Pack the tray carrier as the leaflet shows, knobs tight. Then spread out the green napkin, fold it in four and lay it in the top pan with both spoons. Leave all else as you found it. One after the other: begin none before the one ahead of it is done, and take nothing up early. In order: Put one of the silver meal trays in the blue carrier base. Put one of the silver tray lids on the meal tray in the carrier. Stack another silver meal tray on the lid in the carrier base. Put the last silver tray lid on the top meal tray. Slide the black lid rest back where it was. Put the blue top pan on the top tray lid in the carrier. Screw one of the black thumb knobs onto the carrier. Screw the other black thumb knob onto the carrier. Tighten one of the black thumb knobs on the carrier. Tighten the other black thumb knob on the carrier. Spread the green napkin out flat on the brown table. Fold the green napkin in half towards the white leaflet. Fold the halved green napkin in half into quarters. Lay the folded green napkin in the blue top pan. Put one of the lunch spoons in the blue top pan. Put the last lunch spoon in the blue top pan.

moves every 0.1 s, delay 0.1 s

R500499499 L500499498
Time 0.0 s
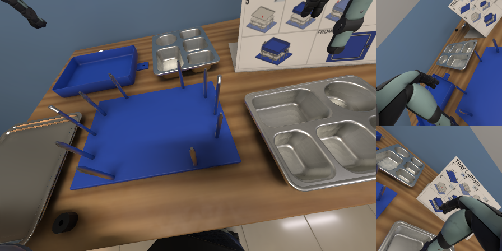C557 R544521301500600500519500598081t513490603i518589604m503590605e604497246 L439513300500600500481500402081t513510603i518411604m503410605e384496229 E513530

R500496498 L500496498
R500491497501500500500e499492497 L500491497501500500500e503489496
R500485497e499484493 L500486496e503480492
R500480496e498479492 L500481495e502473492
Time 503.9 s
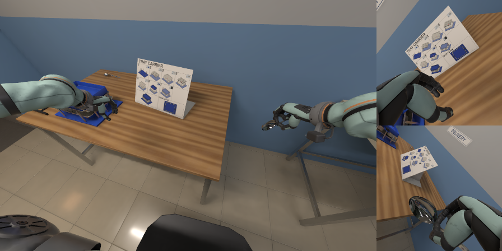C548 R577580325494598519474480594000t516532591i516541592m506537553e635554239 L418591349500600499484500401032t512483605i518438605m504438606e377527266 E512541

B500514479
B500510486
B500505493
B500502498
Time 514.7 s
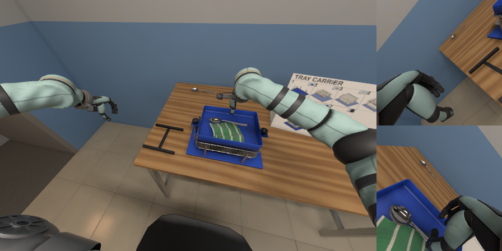C548 R552593358500600496524504597014t514521591i515558592m506537562e603559284 L418590349500600500484500401032t512483605i518438605m504438606e378527264 E512541

R548496476505507497500
R548500476505507497500
R548501476505507497500
R548501475505507497500
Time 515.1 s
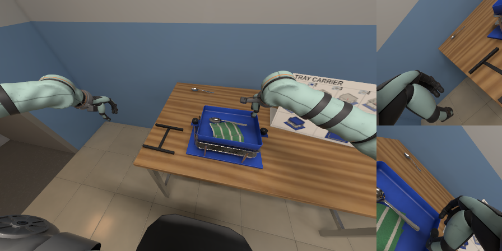C548 R573591349503600504534495594014t514521591i515558592m506537562e619558271 L418590349500600500484500401032t512483605i518438605m504438606e377527264 E512541

R548500475505507497500
R548500476505507497500
R548500476505507497500
R547500476505507497500
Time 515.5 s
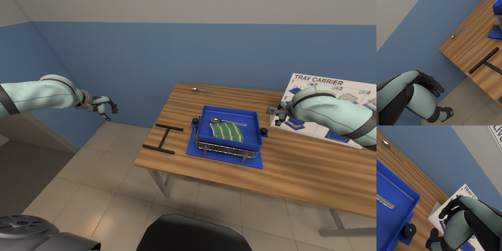C548 R592592340508599511542487590014t514521591i515558592m506537562e628557258 L418590349500600500484500401032t512483605i518438605m504438606e377527265 E512541

R547500476505507497500
R547500476505507497500
R547500476505507497500
R547500476505506497500
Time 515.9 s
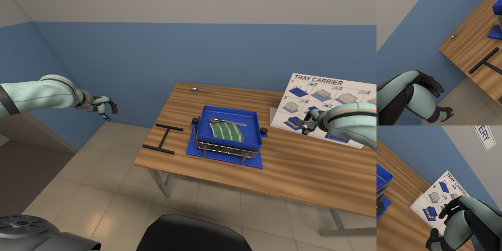C548 R616592329514597519551477583014t514521591i515558592m506537562e637550235 L418590349500600500484500401032t512483605i518438605m504438606e377527265 E512541

R547500476505506497500
R544500478505507498500
R538500481505506498500
R528499486503504498500
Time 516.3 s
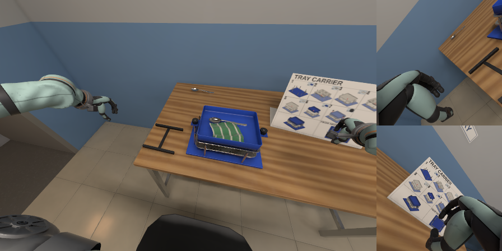C548 R636593320519595525558469575014t514521591i515558592m506537562e637541221 L418590350500600500484500401032t512483605i518438605m504438606e377527265 E512541

R517499491502503499500
R508499495
hold
hold
